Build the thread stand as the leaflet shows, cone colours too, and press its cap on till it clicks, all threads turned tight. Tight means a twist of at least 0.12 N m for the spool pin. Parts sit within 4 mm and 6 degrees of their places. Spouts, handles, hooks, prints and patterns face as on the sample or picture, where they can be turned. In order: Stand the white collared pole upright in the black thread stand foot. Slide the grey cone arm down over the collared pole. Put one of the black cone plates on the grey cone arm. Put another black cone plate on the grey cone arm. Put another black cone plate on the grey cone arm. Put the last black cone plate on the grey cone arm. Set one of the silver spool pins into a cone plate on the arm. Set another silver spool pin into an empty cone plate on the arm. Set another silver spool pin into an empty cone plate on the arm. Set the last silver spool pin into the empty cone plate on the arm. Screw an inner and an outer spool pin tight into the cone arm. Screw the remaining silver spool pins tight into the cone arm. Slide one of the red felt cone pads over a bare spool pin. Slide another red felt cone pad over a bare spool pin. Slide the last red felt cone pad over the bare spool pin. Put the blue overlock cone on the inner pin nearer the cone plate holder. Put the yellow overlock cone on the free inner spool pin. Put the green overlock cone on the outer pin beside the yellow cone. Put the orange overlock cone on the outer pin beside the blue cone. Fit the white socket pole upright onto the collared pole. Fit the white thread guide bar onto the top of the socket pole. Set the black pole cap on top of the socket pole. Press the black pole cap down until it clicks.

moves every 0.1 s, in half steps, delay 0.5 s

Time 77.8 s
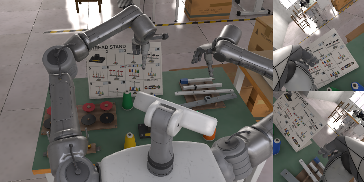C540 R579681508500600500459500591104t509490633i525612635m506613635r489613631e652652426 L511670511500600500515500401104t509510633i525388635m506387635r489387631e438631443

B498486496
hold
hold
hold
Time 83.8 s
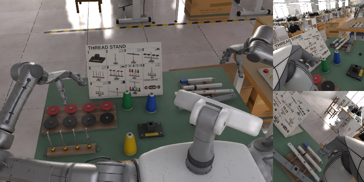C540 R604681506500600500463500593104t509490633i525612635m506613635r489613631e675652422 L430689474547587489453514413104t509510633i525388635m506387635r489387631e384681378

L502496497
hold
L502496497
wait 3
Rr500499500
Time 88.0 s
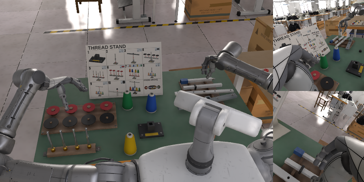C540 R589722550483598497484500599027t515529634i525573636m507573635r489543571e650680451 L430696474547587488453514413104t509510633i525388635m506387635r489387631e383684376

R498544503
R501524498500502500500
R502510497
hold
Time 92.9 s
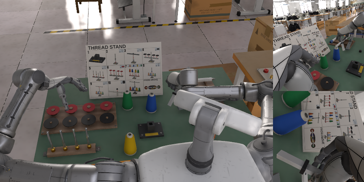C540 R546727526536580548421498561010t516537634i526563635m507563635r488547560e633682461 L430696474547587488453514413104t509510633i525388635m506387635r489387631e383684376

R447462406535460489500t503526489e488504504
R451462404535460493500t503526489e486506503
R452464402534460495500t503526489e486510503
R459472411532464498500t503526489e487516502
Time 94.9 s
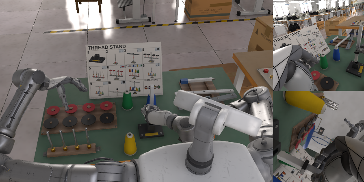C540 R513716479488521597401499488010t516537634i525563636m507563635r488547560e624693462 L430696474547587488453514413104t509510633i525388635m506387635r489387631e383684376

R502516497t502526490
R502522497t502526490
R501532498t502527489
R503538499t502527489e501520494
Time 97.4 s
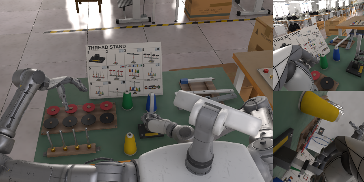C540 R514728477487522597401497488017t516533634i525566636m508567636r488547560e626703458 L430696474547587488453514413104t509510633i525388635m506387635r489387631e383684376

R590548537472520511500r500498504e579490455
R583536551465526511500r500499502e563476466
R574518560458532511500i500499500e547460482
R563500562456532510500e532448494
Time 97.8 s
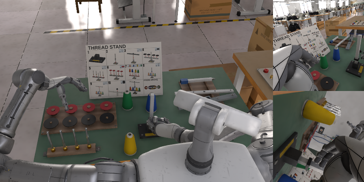C540 R526733473490527596401492492042t514522634i525581635m507580635r489545567e637706452 L430696474547587488453514413104t509510633i525388635m506387635r489387631e383684376

R552486560458532511500e521440504
R546478559457532513500
R541474559456534515500
R541470559457534516500
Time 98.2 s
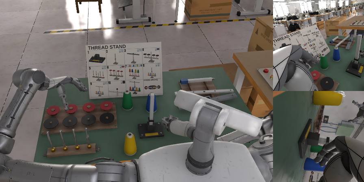C540 R544742483504551586402484514044t514521634i525581636m507581636r489543571e652701445 L430696474547587488453514413104t509510633i525388635m506387635r489387631e383684376

R542468554460532520500
R545468553460532522500
R547470553462530524500
R550470552463532526500
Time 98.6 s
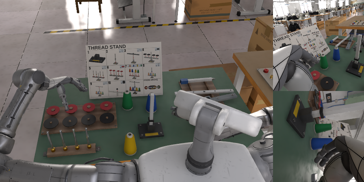C540 R555739496516577562411485542044t514520634i525580635m507581636r489543571e656687445 L430696474547587488453514413104t509510633i525388635m506387635r489387631e383684376

R553472547463532529500e516450486
R557474545467530531500
R561476542468530532500
R565480540470532533500
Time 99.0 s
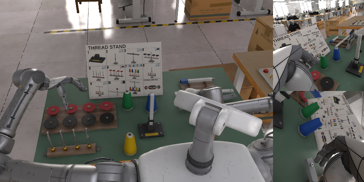C540 R564734507513594532426488566044t514520634i525580635m507581636r489543571e659675444 L430696474547587488453514413104t509510633i525388635m506387635r489387631e383684376

R566488538473532535500
R568496535477530537500
R564512530479526534500
R552530523484522530500
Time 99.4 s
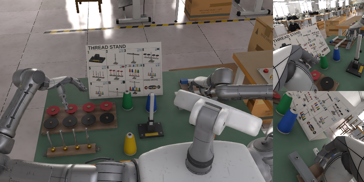C540 R575729516495600505445493583044t514520634i525580635m507581636r489543571e663666440 L430696474547587488453514413104t509510633i525388635m506387635r489387631e383684376

R534544514490516520500
R516546505
R504532498
R499516497500500500500
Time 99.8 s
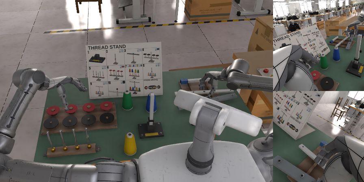C540 R588728524468594490466498594044t514520634i525580635m507581636r489543571e667665436 L430696474547587488453514413104t509510633i525388635m506387635r489387631e383684376

R499504497
hold
R501498498
hold
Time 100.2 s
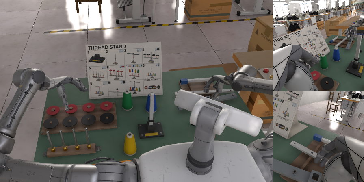C540 R592737526459591488473500596044t514520634i525580635m507581636r489543571e668669435 L431696474547587488453514413104t509510633i525388635m506387635r489387631e383684376

hold
R499512497t501503500i500497500m500497500e492502509
R501526498t500507500m500496499
R500526500501500498500t500501500i500499500m500498500
R501522498t500503500i500498500m500497500
Rt500499500i501500500m499500500
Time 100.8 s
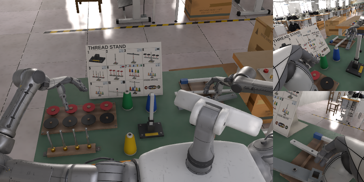C540 R592738526459591488473500596044t514520634i525580635m507581636r489543571e668670435 L430696474547587488453514413104t509510633i525388635m506387635r489387631e383684376

hold
R499500497m500501500
hold
Rt500501500i499498500m500498500
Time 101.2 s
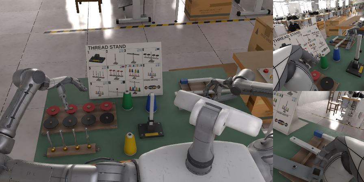C540 R592742526460591488472500596038t514524634i525578635m507578635r489543571e667672436 L430696474547587488453514413104t509510633i525388635m506387635r489387631e383684376

R501498498t501504500i499495500m500495500
Ri500495500m500495500
Rt501504500i500495500m500495500
Rt501504500i500497500m500499500
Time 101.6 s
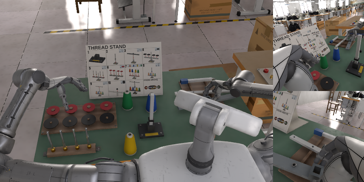C540 R592744526460591489472500596037t514524634i526578635m507578635r489543571e667672436 L430696474547587488453514413104t509510633i525388635m506387635r489387631e383684376

Ri500500499
Rt500504499i500497499m500497499
Rt501514496i499491498m500491497r500500498
Rt502524492i498486496m500486494r500500497
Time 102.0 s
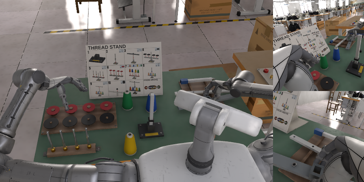C540 R592744526460591489472500596030t515528634i526574636m507574636r489543571e667672436 L430696474547587488453514413104t509510633i525388635m506387635r489387631e383684376

Rt502526491i498485496m499486494r500500497
R501494498t502527491m499486495r500500497
R501480498t502526491r500500497
R497462498t502527491r500500497
R478438486t502527491r500500497
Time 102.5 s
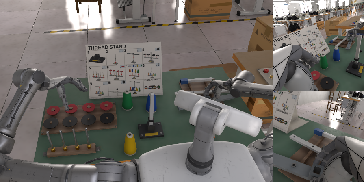C540 R592744526460591489473500596024t515530634i526571635m507571635r489543569e667672436 L430696474547587488453514413104t509510633i525388635m506387635r489387631e383684376

R457418474t502527491r500501497
R436414463500502500500t502527491r500501497
R421422456500504500500t502527491
R413428451500504500500t502527491r500501498
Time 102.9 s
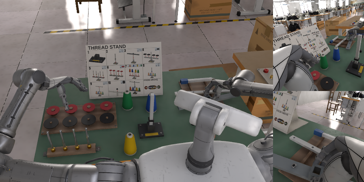C540 R592740526460591489473500596024t515530634i526570635m507570635r489544566e667670436 L431696474547587488453514413104t509510633i525388635m506387635r489387631e383684376

R408432450499504502500t502527491e479484522
R406438451499504502500t502527491r500501499e472484530
R403438452500504500500t502527491r499501499e462484538
R403440452500506500500t502527491e458488542
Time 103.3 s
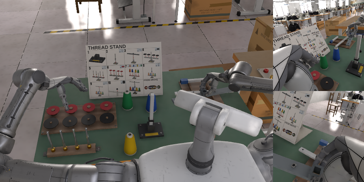C540 R579724519460591489474500597024t515530634i526570635m507570635r489545562e667665435 L430696474547587488453514413104t509510633i525388635m506387635r489387631e383684376

R403440452499506502500t502527491e448484546
R406440451499506502500t502527491
R408438448500506500500t502527491
R412438445500506500500t502527491
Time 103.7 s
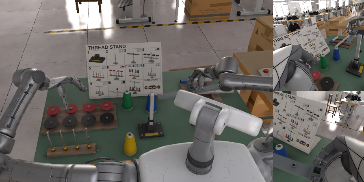C540 R559710508460591491478500598024t515530634i526570635m507570635r489546560e662661441 L430696474547587488453514413104t509510633i525388635m506387635r489387631e383684376

R420442443500506500500t502527491
R433448449t502527491
R443456455499504502500t502527490e443466524
R447466456499504502500t502527490
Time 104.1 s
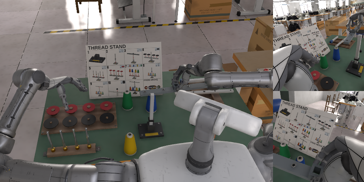C540 R538698498459591493483500599024t515530634i526570635m507570635r488546560e650657451 L430696474547587488453514413104t509510633i525388635m506387635r489387631e383684376

R450478455t502527491
R463500465t502527491
R482518480500502500500t502527491
R496516491t502527491
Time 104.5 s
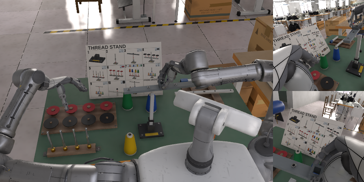C540 R522687487459591494487500599024t515530634i526570635m507570635r488546560e636650458 L430696474547587488453514413104t509510633i525388635m506387635r489387631e383684376

R500504496t502527491
Rt502527491
Rt502527491
Rt502527491
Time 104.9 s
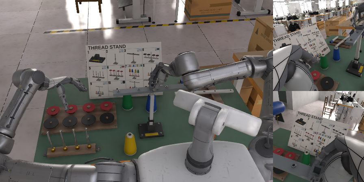C540 R513687480459591495489500599024t515530634i526570635m507571635r488546560e627649461 L430696474547587488453514413104t509510633i525388635m506387635r489387631e383684376

R503498499t502527491
Rt502527491
Rt501527491
Rt501527491
Rt501527491
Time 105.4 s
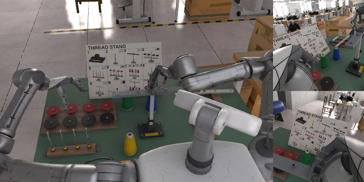C540 R513688480459591495489500599024t515530634i526570635m507571635r488546560e627650461 L430696474547587488453514413104t509510633i525388635m506387635r489387631e383684376

Rt501527491
Rt501527491
Rt501527490
Rt501527490
R506498499502500501500t501527491
R508502498502502504500t501527491
R508504498t501527491
R506508499t501527491
R503508499t501527490
R501510498t501527490
R502518497t501527490
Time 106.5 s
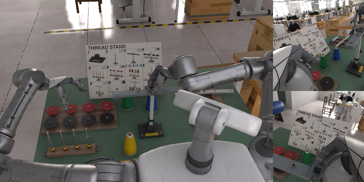C540 R513688480458591496489500599024t515530634i526570635m507571635r488546560e628651461 L430696474547587488453514413104t509510633i525388635m506387635r489387631e383684376

R502530497t501527491
R503546499t501527491e497532505
R503562499t501527491e499544506
R501574498t501527491e500554507
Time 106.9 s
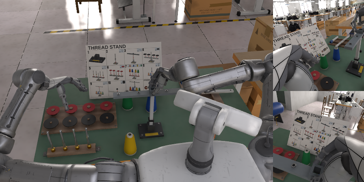C540 R514690481457590496490499599024t515530634i526570635m507571635r488546560e628653462 L430696474547587488453514413104t509510633i525388635m506387635r489387631e383684376

R499576497500498500500t501527490
R501574498t501527490
R501570498t501527490
R501564498t501527491
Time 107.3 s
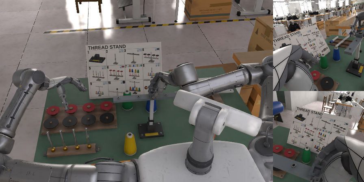C540 R514699481457590496490499599024t515530634i526570635m507571635r488546560e628660463 L430696474547587488453514413104t509510633i525388635m506387635r489387631e383684376

R501554498500500500500t501527491e496540500
R501542498t501527491e496526500
R501528498t501527490
R503516499t501527490
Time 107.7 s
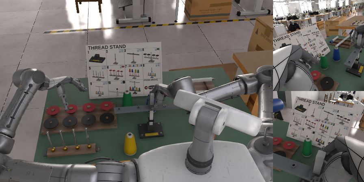C540 R514716481458590496489500599024t515530634i526570635m507571635r488546560e627673464 L430696474547587488453514413104t509510633i525388635m506387635r489387631e383684376

R503508499t501527490
Rt501527491
Rt501527491
Rt500527491
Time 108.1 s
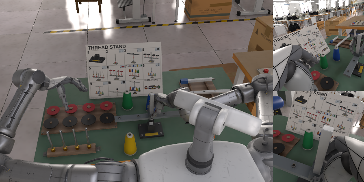C540 R513727481458591496489500599024t515530634i526570635m507570635r488546560e627680463 L430696474547587488453514413104t509510633i525388635m506387635r489387631e383684376

Rt500527491
Rt500527491
Rt500527491
Rt500527491 Lr500509501
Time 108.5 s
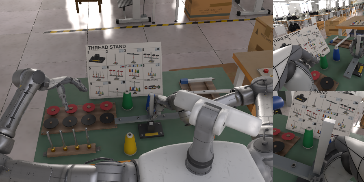C540 R513729481458590496489500599024t515530634i526570635m507571635r488546560e627680463 L430696474547587488453514413104t509510633i525388635m506387635r489387631e383684376

Rt500527491 Lr499540495
Rt500527491 Li501500500r500566467
Rt500527491 Lr500555446
Rt500527491 Lr502526452
Rt500527491 Lr501503474
Rt500527491 Lr501500491
Rt500527491i498487496 Lr500500495
R503498499t500527491
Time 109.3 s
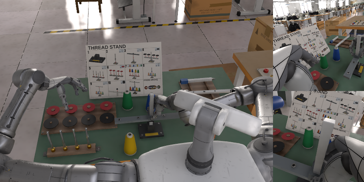C540 R513729481458590496489500599024t515530634i526570635m507571635r488546560e627680463 L430696474547587488453514413104t509510633i525388635m506387635r487445612e383684376

Rt500527491
Rt500527490
Rt500527490
Rt500527490
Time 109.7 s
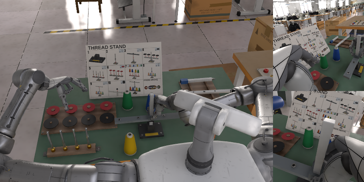C540 R513729481458590496489500599024t515530634i526570635m507571635r488546560e627680463 L430696474547587488453514413104t509510633i526388635m506387635r489457573e383684376

Rt500527491
Rt500527491
Rt500527491
Rt500519494i499491497m500491496 L504496500t501496501i500503501m500502500
Rt500506499i500497499m500497499 L515488509501502506500t501493501i500506501m500506500
Rt500499500i500501500m500501500 L531490519503504514500i500509500m500509500
L547522531505506522500t501496500i500508500m500505500
Ri500501500m500501500 L557558540508508526500t501497499i500502499m500505500
Rt500500499i500501500m500501500 L561576542511508528500t501497500i500502500m500504500
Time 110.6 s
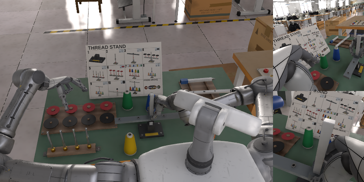C540 R513729481458591496489500599024t515530634i526570635m507571635r488546560e627680463 L430696474547587488453514413104t509509633i526388635m506388635r489457571e383684376

R501498498t500498500i500503500m500503500 L563580543511508528500t500499500i500501500m500501500
Rt499494500i500507500m500507500r500499504 L564582542511508528500t500488501i500507501m500506500r500500499
R506494499t499491500i500508500m500508500r500499506 L563586543511508528500t500498500i500501500m500501500r500500501
R519484500t499494500r500499507 L559586538512506526500t500493500i500503500m500504500r500500499
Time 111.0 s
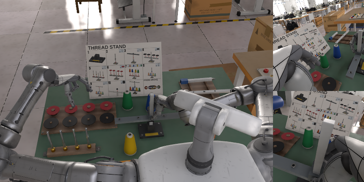C540 R513729481458591496489500599028t515528634i526572635m507572636r488546560e627680463 L438701481534594489447509415089t510502634i526398636m506396635r489457571e386686386

R535474508500496500500r501499506 L550582533510506522500t499504499i500497499m500498500r500500501
R554468526494488499500r501499505 L536576522508504517500
R569466548489480495500t500501500 L523568512505502510500
R581468567484470495500r500499502e574422461 L512556503504502505500
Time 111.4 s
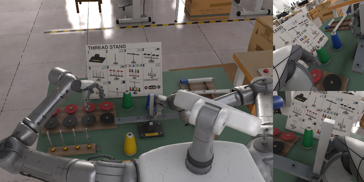C540 R514728481458591496489500599040t514522634i526579635m507579636r488545564e627680463 L450720491513599494441503419076t511494634i526402636m506401635r489457571e392694397

R586470577484464495500e559414461 L504540500t500501500
R596464573489464498500 L501522498
R602458559497466501500 L499508497
R610454535504472505500
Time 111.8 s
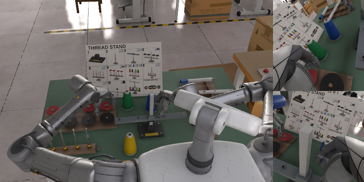C540 R524723487460591488481504598045t514520634i526581635m507581636r489544570e639671458 L458737496500600499438499421082t511498634i526400635m506399635r489457572e398703403

R615450512509476508500
R616450492512480512500 L501496498
R612452478513484513500
R612456468513486513500
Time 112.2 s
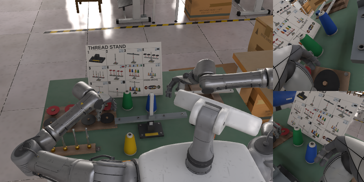C540 R545716501467590472456512589044t514521634i526581635m507581636r489543571e651656449 L458743497500600500438500422083t511498634i526399635m506399635r489457572e399706403

R605462464512486512500
R593468463508486510500e542488427
R579476467506488509500
R559482473504490505500
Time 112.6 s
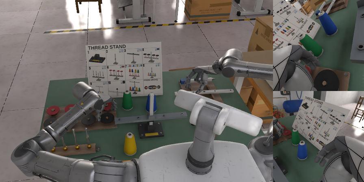C540 R569705502463589475443500582044t514521634i526581635m507581636r489543571e667652433 L458743497500600500438500422083t511499634i526399635m506399635r489457572e399706402

R541490479501492503500
R522496488
R507498493500498500500
hold
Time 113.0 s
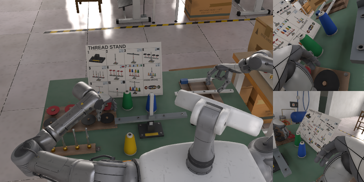C540 R589697495457588479437488577044t514521634i526581635m507581636r489543571e678649415 L458742497500600500438500422083t511499634i526399635m506399635r489457572e399706402

hold
hold
hold
hold
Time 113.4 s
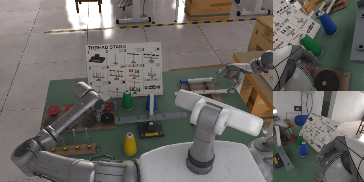C540 R595696493457587479435486574044t514521634i526581635m507581636r489543571e680649411 L458743497500600500438500422083t511499634i526399635m506399635r489457572e399706403

hold
R495498497
L497498498
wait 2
L501500498
L501512498
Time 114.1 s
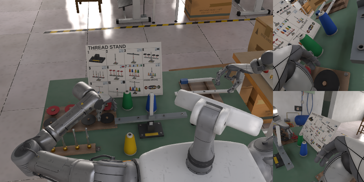C540 R595696492457588478434486574044t514521634i526581635m507581636r489543571e680649411 L458743497500600500438500422083t511499634i526399635m506399635r489457572e399706403

L501522498
L499524497
L499518497
L499510497
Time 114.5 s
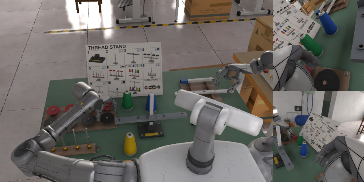C540 R595696492457588478434486574044t514521634i526581635m507581636r489543571e680649411 L458743497500600500438500422083t511499634i526399635m506399635r489457572e399706402

hold
hold
hold
Lt501495500i500505500m500504500
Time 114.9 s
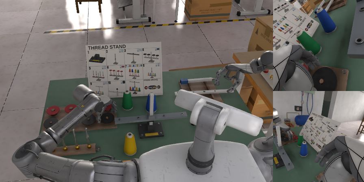C540 R595696492457588478434486574044t514521634i526581635m507581636r489543571e680649411 L458747497500600500438500422083t511499634i526399635m506399635r489457572e399709402

Lt501494500i500506500m500507500
Lt501494500i500506500m500510500
Lt501494500i500506500m500505500
Lt500499500i500501500m500501500
Lt500494501i500502501m500501500r500500499
Lt500493501m500502500r500500497
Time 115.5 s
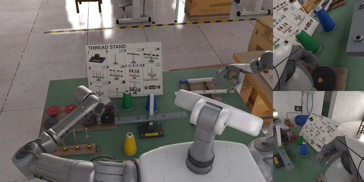C540 R595696492457588478434486574044t514521634i526581635m507581636r489543571e680649411 L458748497500600500438500422075t511495634i526403635m506403635r489457572e399709402

Lt500493500i500504500
L504484498t500494500m500504500r500500497
L510460499498498499500t500494500r500500497
L532438501497496501500t500494500r500500497
L567430502495494504500t500493500m500503499r500499497
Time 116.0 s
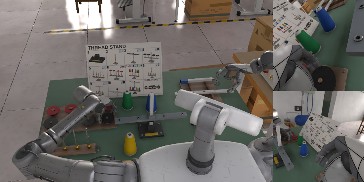C540 R595696492457588478434486574044t514521634i526581635m507581636r489543571e680649411 L458748497500600500438500422070t512492634i526406636m506406635r489457570e399709402

L594434504494492506500
L607442505492492505500
L612450508493492503500t500494500r500499499
L615454508495490504500
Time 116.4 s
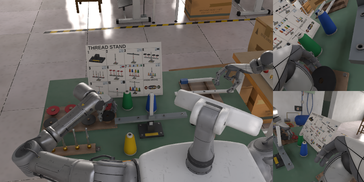C540 R595696492457588478434486574044t514521634i526581635m507581636r489543571e680649411 L461740497500600499439499421069t512492634i526407635m506407636r489457566e400706405

L617460509495490504500
L616466510494490501500
L618472507498488499500
L617478497503488499500
